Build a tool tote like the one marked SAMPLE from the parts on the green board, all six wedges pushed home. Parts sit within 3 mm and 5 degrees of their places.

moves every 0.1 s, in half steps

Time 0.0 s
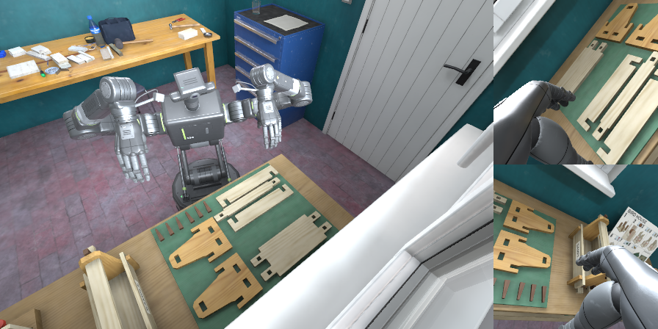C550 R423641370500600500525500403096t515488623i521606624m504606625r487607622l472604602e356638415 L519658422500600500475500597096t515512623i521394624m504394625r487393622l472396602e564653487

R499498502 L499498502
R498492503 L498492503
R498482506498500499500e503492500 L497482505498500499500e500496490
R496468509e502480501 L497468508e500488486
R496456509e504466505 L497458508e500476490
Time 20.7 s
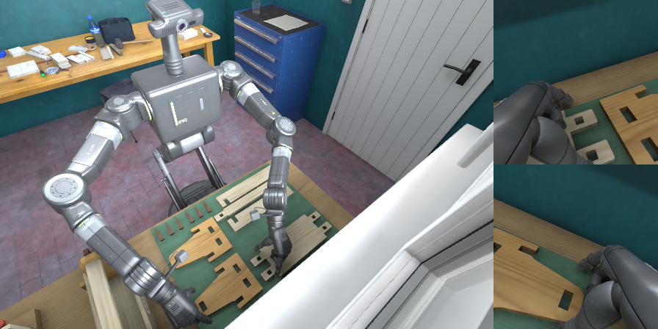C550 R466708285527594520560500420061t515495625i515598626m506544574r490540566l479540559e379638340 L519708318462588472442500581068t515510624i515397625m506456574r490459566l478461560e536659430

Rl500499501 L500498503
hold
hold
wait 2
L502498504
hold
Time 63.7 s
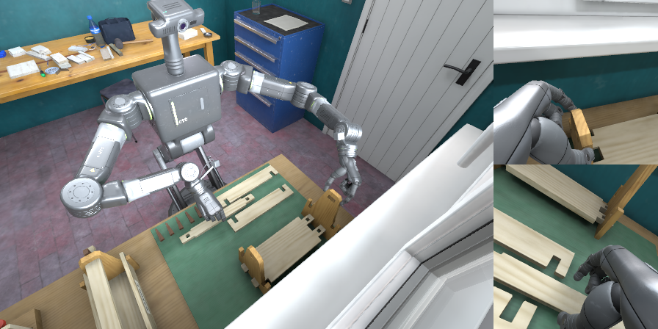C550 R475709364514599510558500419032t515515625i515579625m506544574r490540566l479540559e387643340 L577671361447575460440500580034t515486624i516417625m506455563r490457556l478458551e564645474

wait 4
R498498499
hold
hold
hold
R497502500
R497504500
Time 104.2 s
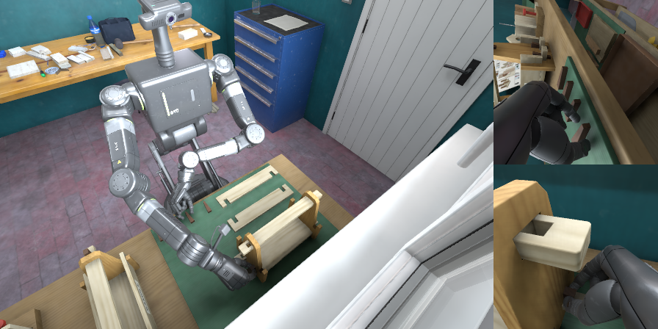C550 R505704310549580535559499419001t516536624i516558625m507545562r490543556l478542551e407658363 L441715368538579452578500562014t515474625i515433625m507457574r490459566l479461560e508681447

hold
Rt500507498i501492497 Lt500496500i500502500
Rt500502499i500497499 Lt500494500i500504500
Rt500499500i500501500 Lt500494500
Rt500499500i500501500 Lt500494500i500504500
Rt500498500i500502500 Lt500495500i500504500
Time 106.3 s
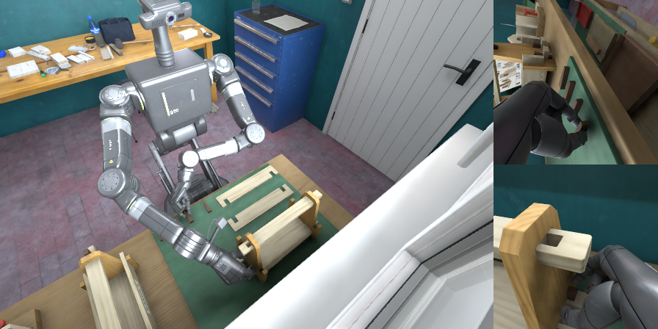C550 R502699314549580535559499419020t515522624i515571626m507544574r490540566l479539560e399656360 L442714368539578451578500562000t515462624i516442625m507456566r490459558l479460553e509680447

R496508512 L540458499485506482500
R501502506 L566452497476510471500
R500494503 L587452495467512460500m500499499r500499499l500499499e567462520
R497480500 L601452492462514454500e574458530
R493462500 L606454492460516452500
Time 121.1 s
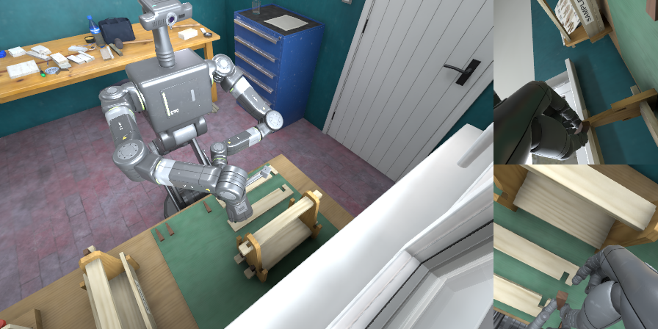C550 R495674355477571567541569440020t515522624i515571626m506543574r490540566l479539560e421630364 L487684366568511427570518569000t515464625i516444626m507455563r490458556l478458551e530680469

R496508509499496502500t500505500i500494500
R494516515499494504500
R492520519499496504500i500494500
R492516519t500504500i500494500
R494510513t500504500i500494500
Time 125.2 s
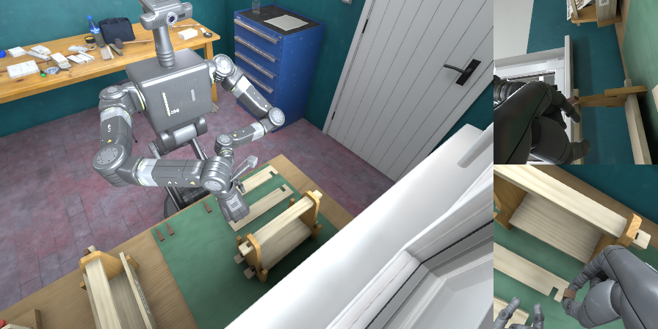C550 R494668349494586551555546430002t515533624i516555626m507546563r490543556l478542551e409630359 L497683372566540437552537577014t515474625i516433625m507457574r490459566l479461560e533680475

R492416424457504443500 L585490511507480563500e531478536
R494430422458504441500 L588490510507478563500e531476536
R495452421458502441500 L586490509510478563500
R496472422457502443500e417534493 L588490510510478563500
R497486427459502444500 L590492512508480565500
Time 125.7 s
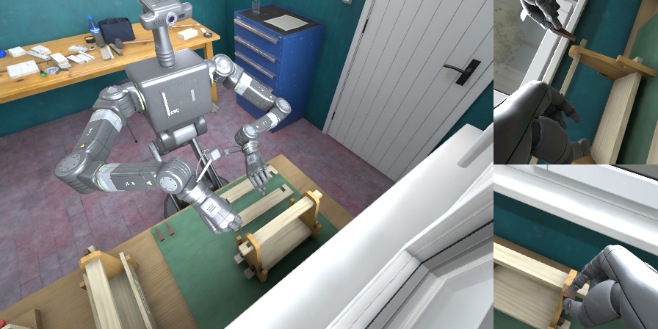C550 R494654326541590515561485423002t515533624i516555626m507546563r490543556l478542551e385632354 L519683375543577452510548587014t515474625i516433625m507457574r490459566l479461560e541674484

R499494438462502449500 L590494512507480563500
R507502459472502460500 L592494511508480565500
R515508482481502472500 L591496513508478565500
R520510499 L591496513508478565500
R514506508 L590496512508480562500
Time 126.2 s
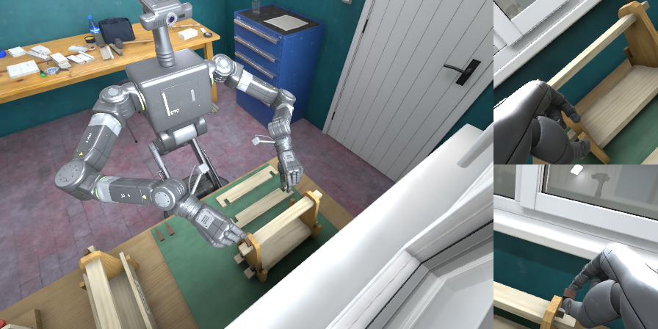C550 R498655318563578499553456428002t515533624i516555626m507546563r490543556l478542551e378643355 L541683378500593463468535588014t515474625i516433625m507457574r490459566l479461560e546666492

R507502507 L591496513508480565500
R499500504498500499500 L588498513508480565500
L581498513507480559500
R497498500500500500500 L571500511506482551500e505484486
L550498508505488538500
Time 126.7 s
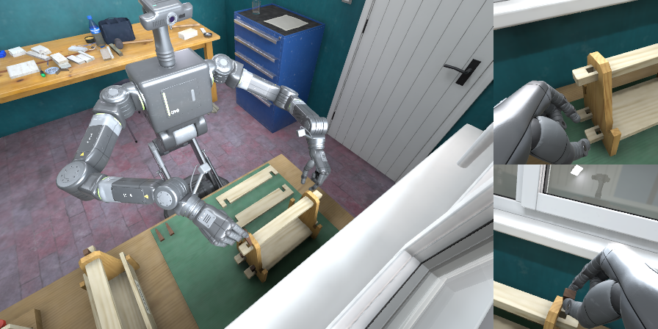C550 R498656319563578498553456428002t515533624i516555626m507546563r490543556l478542551e379643355 L561683380459585466442505582014t515474625i516433625m507457574r490459566l479461560e549661492

L530500506503492524500
L510498502
L502498501
L497496500500500500500
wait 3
L497498500
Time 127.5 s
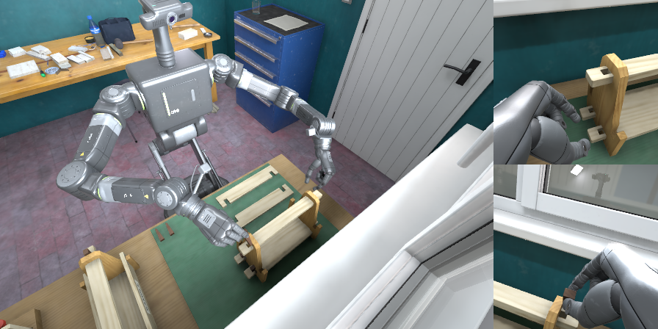C550 R498656319563578499553456428002t515533624i516555626m507546563r490543556l478542551e379643355 L564683381454582466440500580014t515474625i516433625m507457574r490459566l479461560e549661491

R497498500 L494498501
hold
hold
hold
R498504503
R497512505498500499500
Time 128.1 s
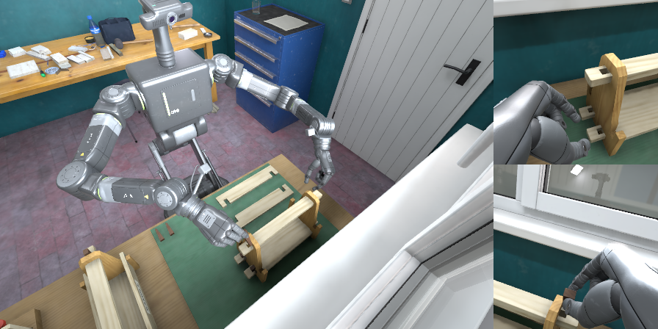C550 R498657319563578498553456428002t515533624i516555626m507546563r490543556l478542551e379643355 L563683381454582466440500580014t515474625i516433625m507457574r490459566l479461560e549661491

R495514507
R494510505t502510497
R494504505503502502500
R495504507505502506500
R500500503514500512500
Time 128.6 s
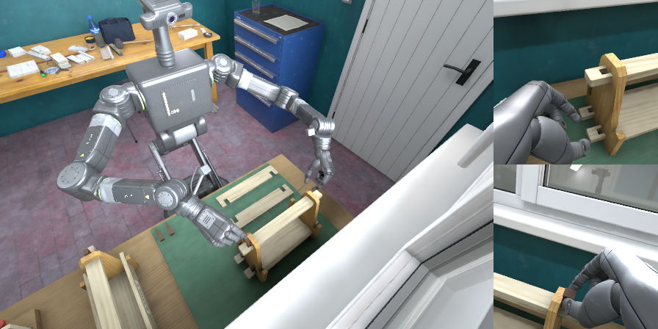C550 R497660320561579500553459426002t516533624i516555626m507546563r490543556l478542551e378645356 L563683381454582466440500580014t515474625i516433625m507457574r490459566l479461560e549661491

R503496495520500517500
R507494490525500520500
R508496489525500520500e541464497
R508496489525500520500
R508496489525500520500
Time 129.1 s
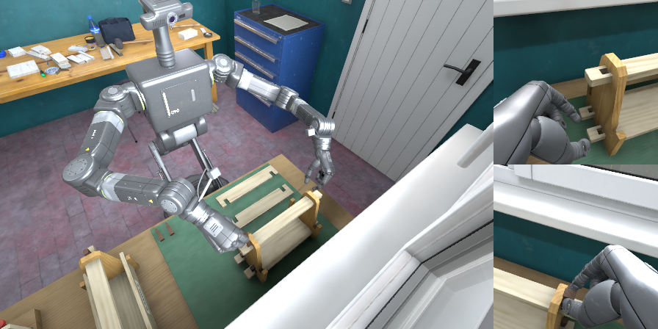C550 R499659318547586518558486420002t516533624i516555626m507546563r490543556l478542551e387636355 L563683381454582466440500580014t515474625i516433625m507457574r490459566l479461560e549661491

R508500489525500520500
R508502489522500518500
R506508492514500515500
R503512492509500511500
R501516496504500505500
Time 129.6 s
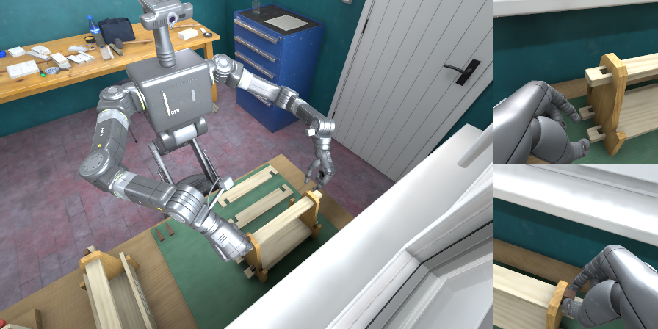C550 R501662316535588532559506419002t516533624i516555626m507546563r490543556l478542551e400633356 L563683381454582466440500580014t515474625i516433625m507457574r490459566l479461560e549661491

R500518500500500497500
R500522500499502494500
R498520499501502496500
R499514502
hold
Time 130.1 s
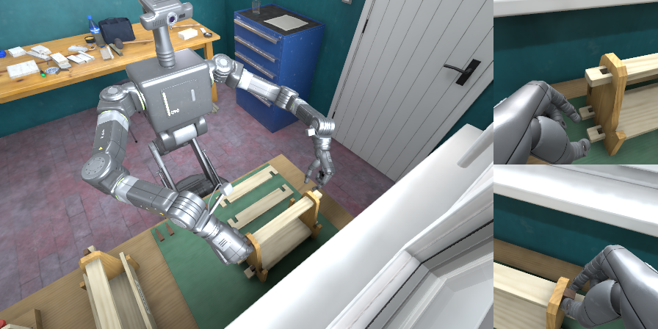C550 R501666316538587532559504419002t516533624i516555626m507546563r490543556l478542551e399636356 L563683381454582466440500580014t515474625i516433625m507457574r490459566l479461560e549661491

hold
Rt500508498i501493498
Rt500503499i500497499
Rt500499500i500501500
Rt500499500i500501500
Rt500498500i500502500
Rt500498500i500502500
Rt500494500i499507500m500500502r500499501l500499501
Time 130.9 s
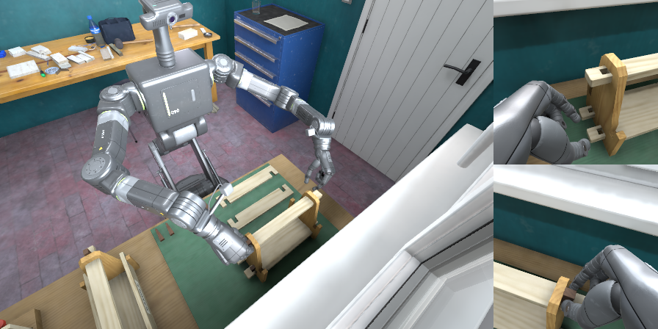C550 R502667316537587532559504419007t516530624i516558626m507546563r490543556l478542551e399636356 L563683381454582466440500580014t515474625i516433625m507457574r490459566l479461560e549661491

Rt500491500i499512500m500501504r500499502
Rt499494500m500499505r500498506l501498505
Rt499498500m500498508r500499504l501499504
Rm500497505r500498506l501499506
Rm500499504r500499505
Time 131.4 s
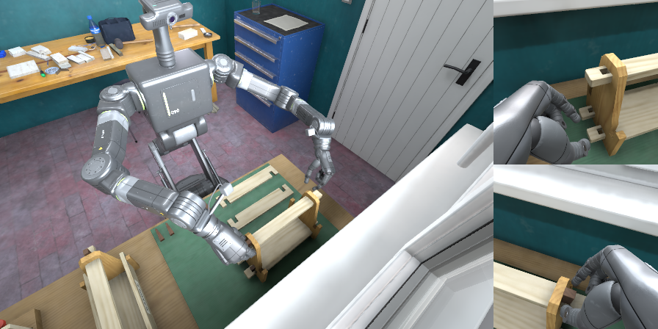C550 R502667316537587532559504419018t515524624i515570626m507543572r490541563l479540557e399636356 L563683381454582466440500580014t515474625i516433625m507457574r490459566l479461560e549661491

R497496500m500500502l500499504
R497488500m500500502l500500502
R496478502r500500501l500500501
R493470507
R488468511
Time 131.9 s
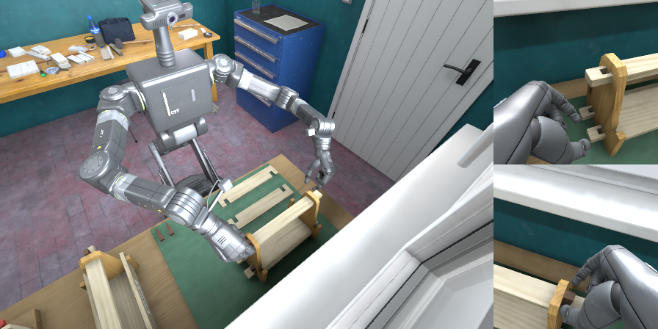C550 R501662316538587531559504419017t515524624i515570626m507543574r490540566l478539560e399635356 L563683381454582466440500580014t515474625i516433625m507457574r490459566l479461560e549661491

R481480521
R479492527501500498500e467496494
R482506522
R490508510
R497506505
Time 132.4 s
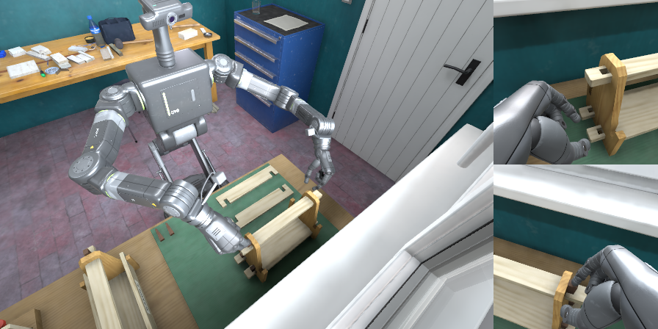C550 R498662320538587532559503419017t515524624i515570626m507543574r490540566l478539560e393634355 L563683381454582466440500580014t515474625i516433625m507457574r490459566l479461560e549661491

R498498503 L500498500
R496482499i500499499
R491466499499498502500
R483462500494494501500
R470478508489488502500
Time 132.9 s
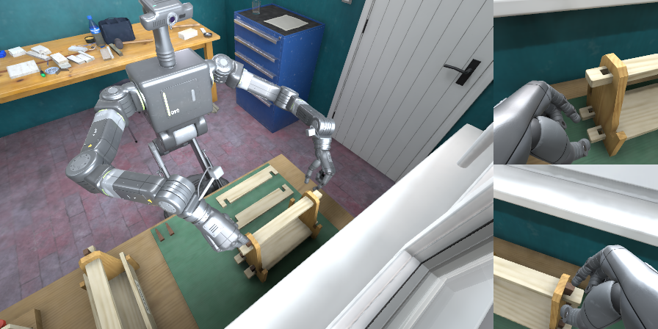C550 R495656320536588530561502421017t515524624i516569625m507543574r490540566l478539560e392632355 L564683381454582466440500580014t515474625i516433625m507457574r490459566l479461560e549661491

R453506521480478503500
R437530534471466507500
R424546542464458506500
R415552548458454507500e405520507
R413554551457452509500
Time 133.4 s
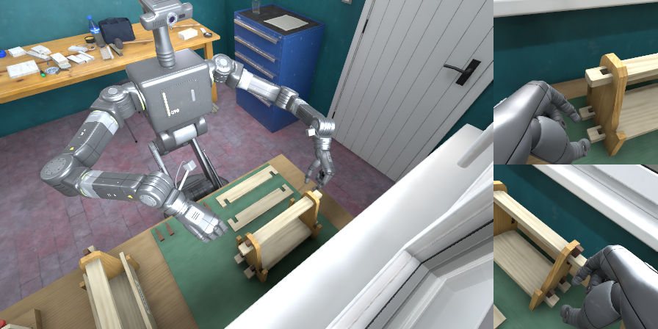C550 R477667329524596512584486447017t515524624i516569625m507543574r490540566l478539560e373636355 L563683381454582466440500580014t515474625i516433625m507457574r490459566l479461560e549661491

R413556554459450510500
R413558554459450510500
R414556552459450510500
R413556551457450509500
R412558553457452509500
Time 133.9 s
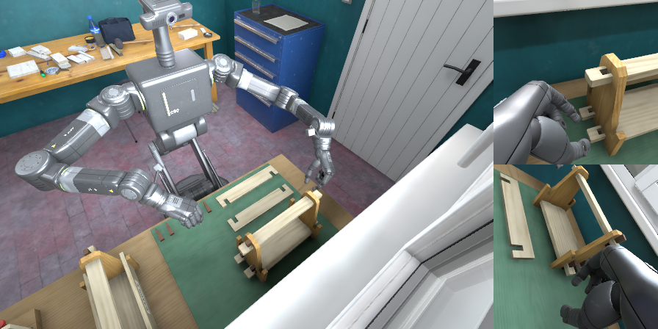C550 R455682342516597482598483495017t515524624i516569625m507543574r490540566l478539560e349640362 L563683381454582466440500580014t515474625i516433625m507457574r490459566l479461560e549661491

R410560552457452509500
R410558552457450509500
R410558552459452510500
R413560551459452510500
R419560546461454510500
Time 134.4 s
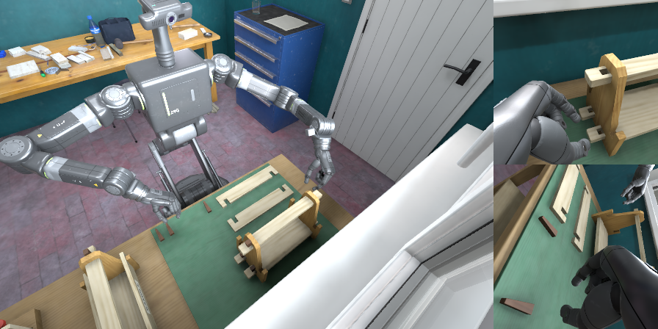C550 R432697354523586454591498542017t515524624i516569625m507543574r490540566l478539560e327638376 L563683381454582466440500580014t515474625i516433625m507457574r490459566l479461560e549661490

R428558540465460507500
R447554531475470504500
R466548520483482503500
R486534510
R496520502499496502500
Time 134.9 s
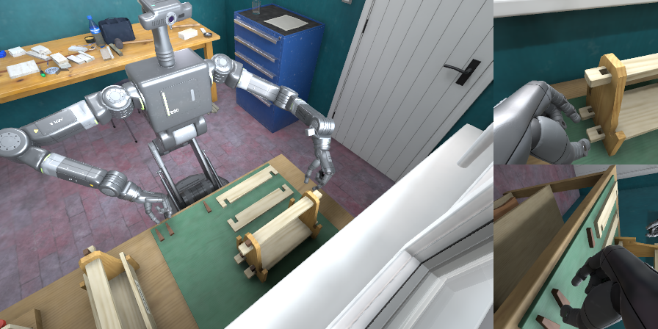C550 R422709359530578445581510557017t515524624i516569625m507543574r490540566l478539560e320635383 L563683381454582466440500580014t515474625i516433625m507457574r490459566l479461560e549661490

R502508501
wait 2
R499498502
Rt500502500
R501502498t500503500i500499500
R503506495497502500500t500507499i500495499m500500498r500500498l501500498
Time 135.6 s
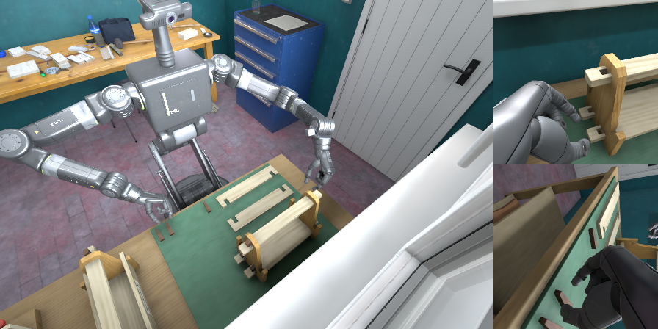C550 R422710359530579446581510558015t515525624i516569625m507543574r490540566l478539560e321636383 L563683381454582466440500580014t515474625i516433625m507457574r490459566l479461560e549661490

R507510490t500499500i500501500m500500501r500500501l501500500
R508514489499502502500t500503499i500498500m499500500r500500499
R508516489t500498501i500502501m499501502r500500501l500500501
R505516489t500501500i500499500m500501500
R504512491t500506499i500495499m500500498r500500499l500500499
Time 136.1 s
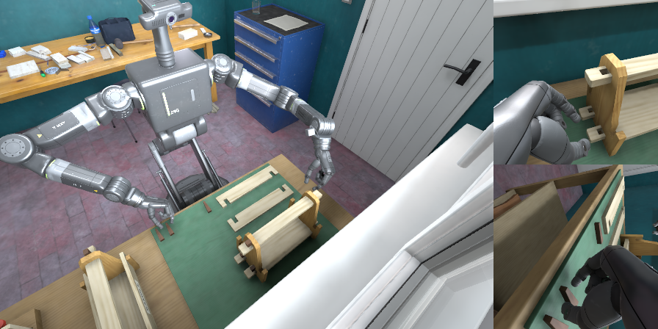C550 R424714356528578444582511557013t515527624i516568625m506544574r490540566l479539559e323638380 L563683381454582466440500580014t515474625i516433625m507457574r490459566l479461560e549661491

R502506494t500499500i499499500m500500501r500500501l500499500
R501502498m500500501l500500501
Rr500500501l500500501
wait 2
Ri500501500
Ri500501501
R502500501
Ri500501501
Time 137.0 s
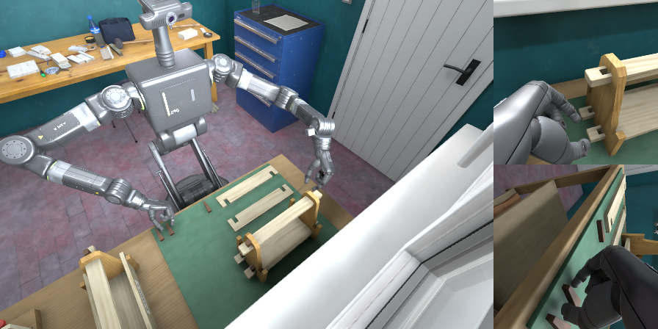C550 R424715355528578444582511557013t515527624i515566626m506543574r490540566l479539560e324639379 L563683381454582466440500580014t515474625i516433625m507457574r490459566l479461560e549661490

Ri500502500
hold
Ri500503500
Rt500503500i500498500 Lt500503500i499497500
Rt500505500i500496500 Lt500504500i499496500
hold
Rt500504500i501495500
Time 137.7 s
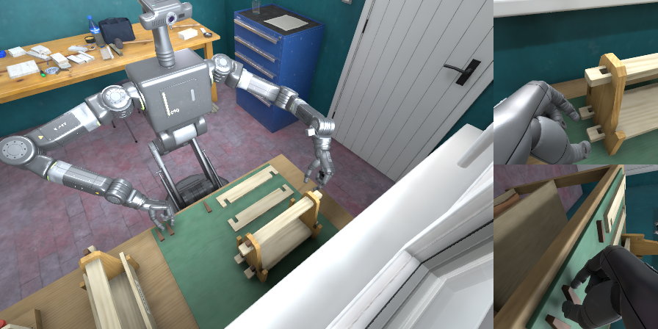C550 R424715355528578444582511557008t515531624i515564625m506544574r490540566l479539560e324639379 L563683381454582466440500580019t514477625i515430625m507457574r490459566l479461560e549661491

Rt500504500i501495500
Rt500504500i501495500
Rt500504500i501494500
Rt500504500i501494500
Rt500504500i501494500
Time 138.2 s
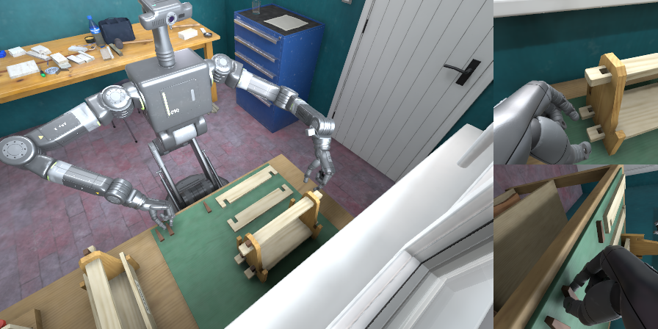C550 R424715355529578444582511557001t515536624i516559626m506544574r490540566l479539560e324639379 L563683381454582466440500580020t514477625i515429625m507457574r490459566l479461560e549661491

Rt500501500i501496499
Rt500505498i501493497m500500499r500500498l500500499
Rt501510496i502489495m500500497r500500497l501500497
Rr500500497 L497498500
Rt501511497m500500497r500500497l501501497 L489496502502498504500
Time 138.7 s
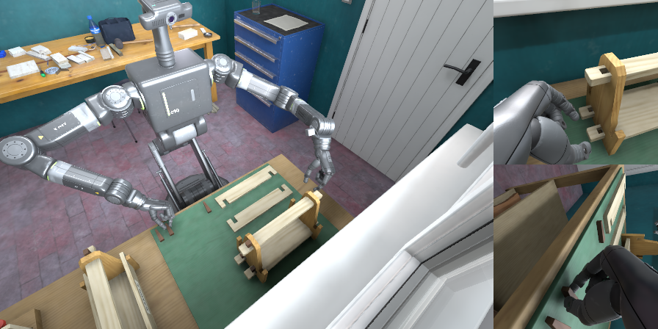C550 R424715355528578444582511557000t515536624i516557625m506544572r490540564l479539558e324639379 L563683381454582466440500580020t514477625i515429625m507457574r490459566l479461560e549661490

Rt501510497m500500497r500500497l501500497 L475496504505496511500
Rm500500497r500500497l501500498 L451492504510490524500
R499498502i501490497m500500497r500500497l500500498 L426490504515484535500
R500490503 L406486505516482543500
R505482503498498499500t501509498i501492498m500500497r500501497l500500498 L396488505518480547500
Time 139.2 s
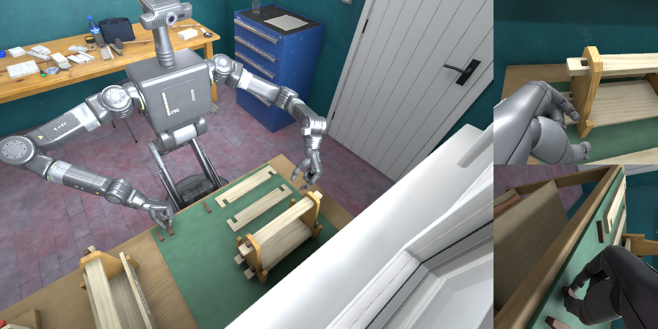C550 R424715356528578445582511557000t515537624i516557626m506544568r490540560l479540554e324639379 L548681382439572467435478573020t514477625i515429625m507457574r490459566l479461560e548661491

R524470507492494494500t501505498i501494498m500500497l500501498 L393488506519478550500
R547462516485490490500t501504499i501495499r499502499l500501499 L395490507520480548500
R575462528478486487500m500500501r499501501l500501501e530520475 L406496502516484540500
R595468535471482482500 L419504497513488531500
R609470540468478480500r500500502 L443508494509492519500
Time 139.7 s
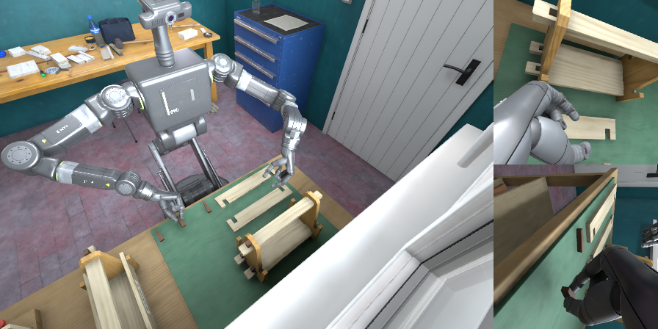C550 R439706360541566437577513563000t515536624i516557626m507544567r490542559l478541553e330643375 L522678382421551465439444556020t514477625i515429625m507457574r490459566l479461560e546665489

R612472539466478479500t501506498 L467510494504496508500
R612470539464478477500 L485504497
R612470539464476477500i501494498
R610470538465476480500t502507498i501493497r500500499
R611472537465478480500t502508498i501492497m500500499l500500499
